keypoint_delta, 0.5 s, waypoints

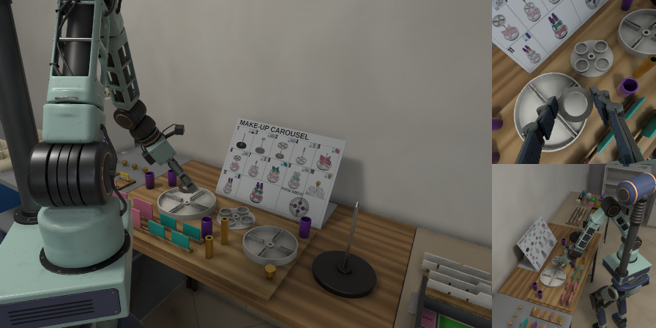R -160 497 967, 49 84 24, 45 0 -90, 59. Base. Camera 639, 2 40 91, 100 -5 0

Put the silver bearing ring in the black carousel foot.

R660447443550499440480498442
